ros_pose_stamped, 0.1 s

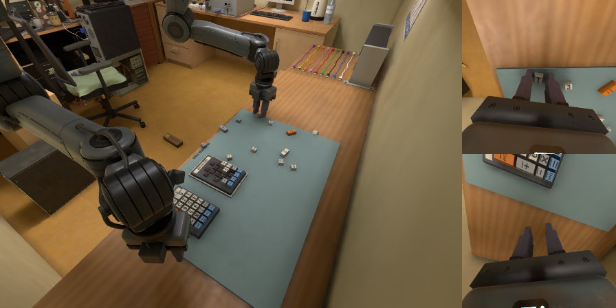R 348 -270 100, 0 0 -100, 87 49 0, 28. L 247 360 30, -1 0 -100, 98 -20 -1, 28. Base. Camera 526 -348 537, -35 61 -71, 85 52 2
right_pose: {position: {x: 0.3480, y: -0.2702, z: 0.0999}, orientation: {x: -0.503, y: -0.864, z: -0.002, w: 0.002}}
right_gripper: {position: 0.0282}
left_pose: {position: {x: 0.2468, y: 0.3598, z: 0.0298}, orientation: {x: -0.775, y: -0.632, z: 0.002, w: 0.002}}
left_gripper: {position: 0.0282}
base: {forward: 0.0000, left: 0.0000, turn_left: 0.000}

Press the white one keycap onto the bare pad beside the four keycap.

right_pose: {position: {x: 0.3479, y: -0.2704, z: 0.0999}, orientation: {x: -0.503, y: -0.864, z: -0.002, w: 0.002}}
left_pose: {position: {x: 0.2468, y: 0.3598, z: 0.0258}, orientation: {x: -0.775, y: -0.632, z: 0.002, w: 0.002}}
left_gripper: {position: 0.0102}
base: {forward: 0.0000, left: 0.0001, turn_left: 0.000}
